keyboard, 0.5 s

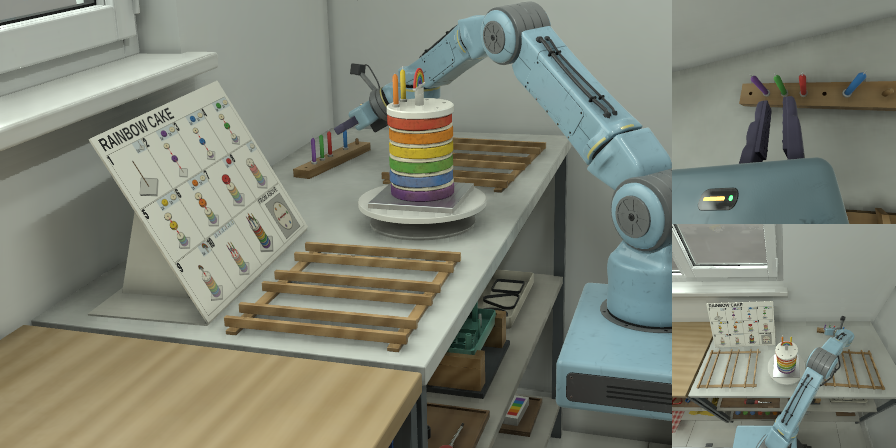R -8 480 2095, -82 49 30, 35 1 94, 15. Base. Camera 570, -2 31 95, 100 5 0

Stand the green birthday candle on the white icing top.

> a36 f23 w13
